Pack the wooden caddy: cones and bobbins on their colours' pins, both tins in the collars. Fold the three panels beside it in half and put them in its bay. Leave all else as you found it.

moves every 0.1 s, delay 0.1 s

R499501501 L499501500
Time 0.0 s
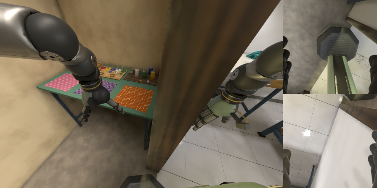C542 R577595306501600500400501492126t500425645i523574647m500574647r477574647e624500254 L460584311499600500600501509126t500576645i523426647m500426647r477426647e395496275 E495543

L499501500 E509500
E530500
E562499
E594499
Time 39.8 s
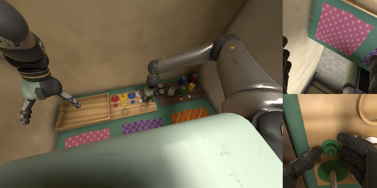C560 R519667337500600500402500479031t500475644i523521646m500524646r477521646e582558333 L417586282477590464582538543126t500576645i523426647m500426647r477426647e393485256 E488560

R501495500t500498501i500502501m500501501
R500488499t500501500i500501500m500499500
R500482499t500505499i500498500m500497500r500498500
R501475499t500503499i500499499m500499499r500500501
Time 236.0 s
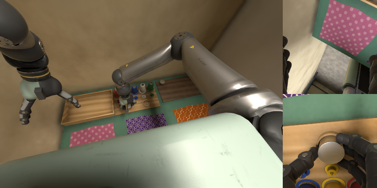C560 R478662319500600500402500479037t500474645i523518645m500529647r477518645e541556335 L417586282477590464582538543126t500576645i523426647m500426647r477426647e393485256 E488560

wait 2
Rt500507499m500490498r500499500
Rt500502500m500498500r500499500
Rt500499500i500501500m500501500r500501500
hold
Rt500499500i500502500m500501500r500502500
Ri500502500r500502500
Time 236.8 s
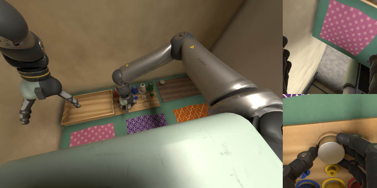C560 R478662318500600500402500480041t500472645i523519646m500530647r477519645e541557335 L417586282477590464582538543126t500576645i523426647m500426647r477426647e393485256 E488560

Rt500496500i500504500m500503500r500505500
Rt500492500i500511501m500508500r500511501
Rt500491500i500513501m500509500r500513501
Rt500494500i500511501m500505500r500511501
Rm500501499
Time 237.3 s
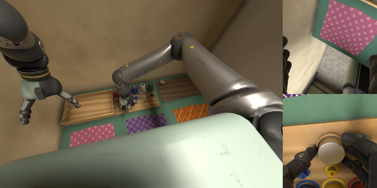C560 R478662318500600500402500479053t500466645i523529646m500537647r477528646e541557335 L417586282477590464582538543126t500576645i523426647m500426647r477426647e393485256 E488560

Rm500498500
R500500500t500498500i500502500m500499500r500502500
R500497500i500502500m500499500r500502500
R501491499m500499500
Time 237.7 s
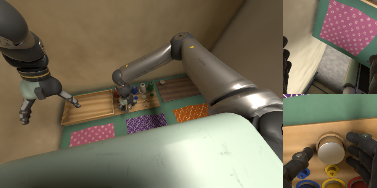C560 R478662319500600500402500479056t500463645i523534647m500537647r477534647e541557335 L417586282477590464582538543126t500576645i523426647m500426647r477426647e393485256 E488560

R502484499
R505480501
R514480504500499500500
R526484507
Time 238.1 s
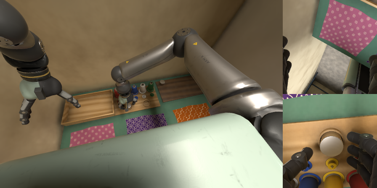C560 R479656319500600500402500480056t500462645i523536647m500536647r477536646e543553335 L417586282477590464582538543126t500576645i523426647m500426647r477426647e393485256 E488560

R536492510
R543498512e541490502
R545500512
R543500512
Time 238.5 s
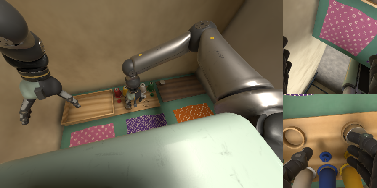C560 R493651323500600500402500479056t500462645i523536647m500536647r477536646e558548337 L417586282477590464582538543126t500576645i523426647m500426647r477426647e393485256 E488560

R544500513
R543500512
R544500512500500499500
R544500513e540494488
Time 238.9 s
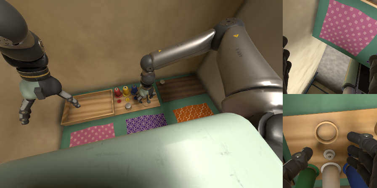C560 R512651329500600500402500479056t500462645i523536647m500536647r477536646e577546335 L417586282477590464582538543126t500576645i523426647m500426647r477426647e393485256 E488560

R543500513e540494486
R543500512e539495484
R544500513e538495482
R542501514e535498481
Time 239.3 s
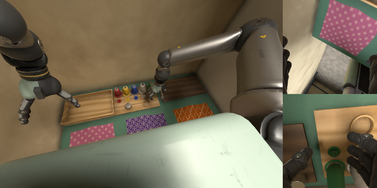C560 R532650335500600500402500479056t500462645i523536647m500536647r477536646e595544329 L417586282477590464582538543126t500576645i523426647m500426647r477426647e393485256 E488560

R540501519e530499482
R534501526e520497487
R524501534
R514502540
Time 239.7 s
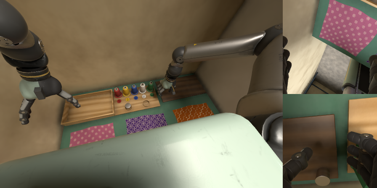C560 R548651343500600499402500479056t500462645i523536647m500536647r477536646e608543321 L417586282477590464582538543126t500576645i523426647m500426647r477426647e393485256 E488560

R502502542
R495502542501500500500
R493502539
R493503532e476498513
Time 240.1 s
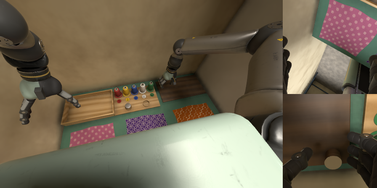C560 R551651362500600499402500479056t500462645i523536647m500536647r477536646e603544324 L417586282477590464582538543126t500576645i523426647m500426647r477426647e393485256 E488560

R494507524e478500511
R497509516e485505507
R499510507
R500507501
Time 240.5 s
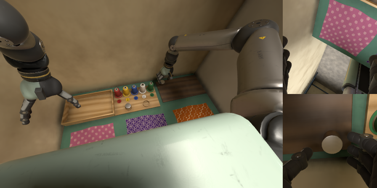C560 R549654373500600499402500479056t500462645i523536647m500536647r477536646e594545329 L417586282477590464582538542126t500576645i523426647m500426647r477426647e393485256 E488560

hold
hold
hold
hold
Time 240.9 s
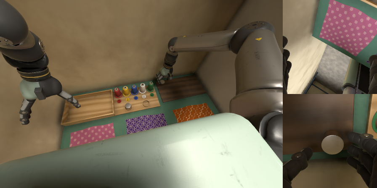C560 R549656374500600500402500479056t500462645i523536647m500536647r477536646e593546329 L417586282477590464582538543126t500576645i523426647m500426647r477426647e393485256 E488560

hold
R500503499
R499505500
R499508500
R499510500
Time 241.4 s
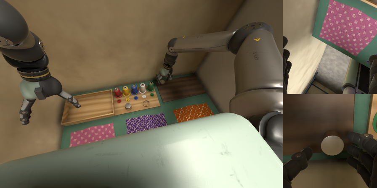C560 R548657374500600500402500479056t500462645i523536647m500536647r477536646e593547330 L417586282477590464582538543126t500576645i523426647m500426647r477426647e393485256 E488560

R499512500
R500512499
R500510499
R500506499
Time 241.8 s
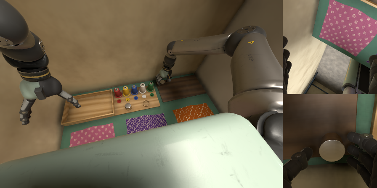C560 R548662374500600500402500479056t500462645i523536647m500536647r477536646e592550330 L417586282477590464582538543126t500576645i523426647m500426647r477426647e393485256 E488560

R500503499
hold
Rt500502500i500498500m500498500r500498500
Rt500506500i500495500m500495500r500495500
Rt500509500i500491500m500492500r500492500
Rt500511500i500489500m500489500r500489500
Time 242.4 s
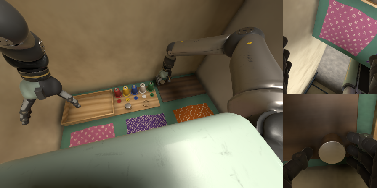C560 R548663374500600500402500479053t500464645i523534647m500535647r477534647e591551330 L417586282477590464582538543126t500576645i523426647m500426647r477426647e393485256 E488560

Rt500511500i500489500m500489500r500489500
Rt500505499i500498500m500498500r500498500
Rt500508497i500499499m500496499r500499499
Rt500512496i500498499m500493498r500498499
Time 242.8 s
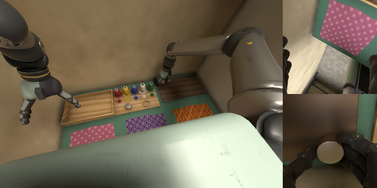C560 R548663374500600500402500479039t500472646i523523647m500528647r477524647e591551330 L417586282477590464582538543126t500576645i523426647m500426647r477426647e393485256 E488560

Ri500497498m500491497
Rt500511497i500495499m500487497r500495499
hold
Rt500510497i500496499m500485496
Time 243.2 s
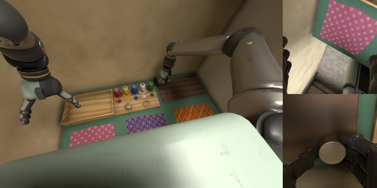C560 R548663374500600500402500479037t500475644i523522645m500530647r477522646e591551330 L417586282477590464582538543126t500576645i523426647m500426647r477426647e393485256 E488560

Rt500511497m500485497
hold
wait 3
R499500499
hold
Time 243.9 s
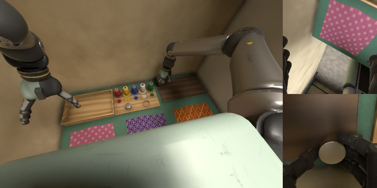C560 R548663374500600500402500479037t500475644i523520645m500530647r477520645e591551330 L417586282477590464582538543126t500576645i523426647m500426647r477426647e393485256 E488560

hold
hold
R500498499
R500496499
R500492499
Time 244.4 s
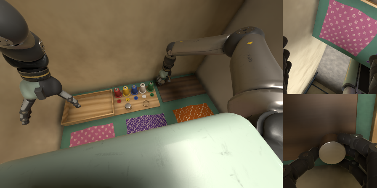C560 R548663374500600500402500479037t500475644i523520645m500530647r477520645e591551330 L417586282477590464582538543126t500576645i523426647m500426647r477426647e393485256 E488560

R500488498
R501483496
R501482491
R502487482
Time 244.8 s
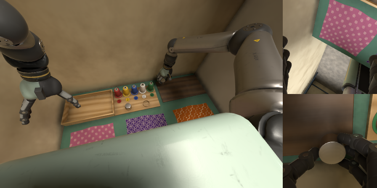C560 R548657373500600500402500479037t500475644i523520645m500530647r477520645e593548329 L417586282477590464582538543126t500576645i523426647m500426647r477426647e393485256 E488560

R503492473
R504496467e521496489
R504499463500501501500e521495488
R503500460
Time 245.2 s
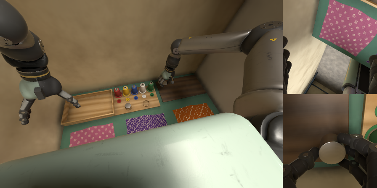C560 R549653361500600500402500479037t500475644i523520645m500530647r477520645e601545326 L417586282477590464582538543126t500576645i523426647m500426647r477426647e393485256 E488560

R502501461500500500500
R498501461
R492500462t500510498i500498500m500484496
R483500466
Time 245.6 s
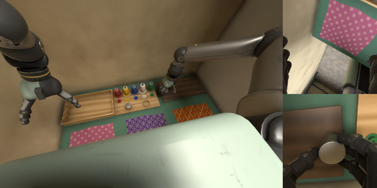C560 R549653344500600501402500479037t500475644i523520645m500530647r477520645e608545321 L417586282477590464582538543126t500576645i523426647m500426647r477426647e393485256 E488560

R475501470e485500510
R468501476e474500516
R465500483e469499518
R463500487
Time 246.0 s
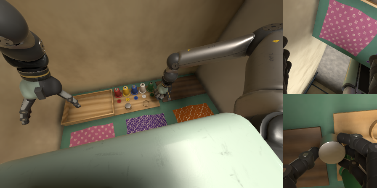C560 R538653333500600501402500479037t500475645i523520646m500530647r477519645e603546325 L417586282477590464582538543126t500576645i523426647m500426647r477426647e393485256 E488560

R464501489
R468501490
R471500492
R475501492
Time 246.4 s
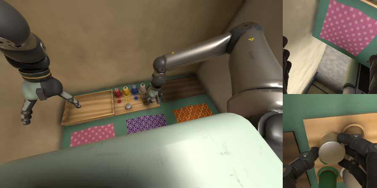C560 R523654329500600501402500479037t500475645i523520646m500530647r477519645e589548331 L417587282477590464582538542126t500576645i523426647m500426647r477426647e393485257 E488560

R479503494
R483505495
R489506496
R493506498
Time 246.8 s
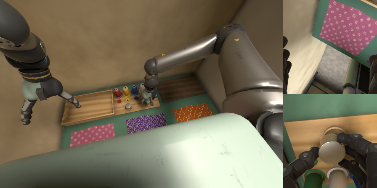C560 R514656326500600501402500479037t500475645i523520646m500530647r477519645e579550334 L417587282477590464582538543126t500576645i523426647m500426647r477426647e393485257 E488560

R496504499
hold
R500501499
Re499496501
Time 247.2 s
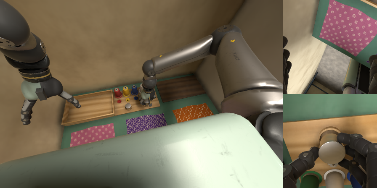C560 R512657326500600501402500479037t500475645i523520646m500530647r477519645e576551335 L417587282477590464582538543126t500576645i523426647m500426647r477426647e393485257 E488560

hold
hold
hold
R501501499
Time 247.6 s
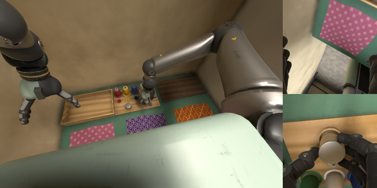C560 R512656326500600501402500479037t500475645i523520646m500530647r477519645e576549335 L417586282477590464582538543126t500576645i523426647m500426647r477426647e393485256 E488560

R501502499
R501503499
R500503499
R500504499
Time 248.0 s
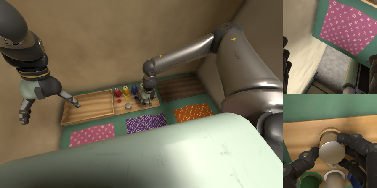C560 R513656326500600501402500479037t500475645i523520646m500530647r477519645e576550335 L417586282477590464582538543126t500576645i523426647m500426647r477426647e393485256 E488560

R500504500
R500504500
R500503499
R501503499
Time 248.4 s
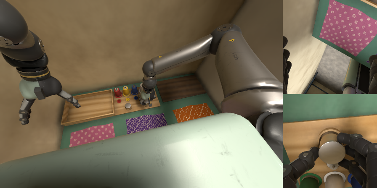C560 R512658326500600501402500479037t500475645i523520646m500530647r477519645e576551335 L417586282477590464582538543126t500576645i523426647m500426647r477426647e393485256 E488560

R501503499
R500503499
R500503499
hold
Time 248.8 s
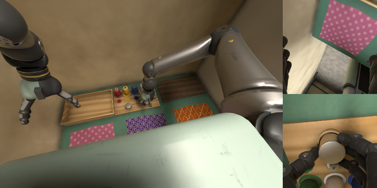C560 R512659326500600501402500479037t500475645i523520646m500530647r477519645e576551335 L417586282477590464582538543126t500576645i523426647m500426647r477426647e393485256 E488560

R501503499
R500503499
R500503499
R500503499
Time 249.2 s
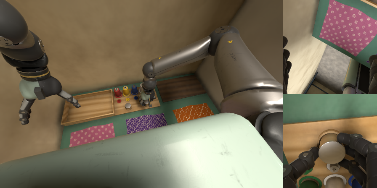C560 R512660326500600501402500479037t500475645i523520646m500530647r477519645e576552335 L417586282477590464582538543126t500576645i523426647m500426647r477426647e393485256 E488560

R501503499
R501503500
R501504500
R500503499
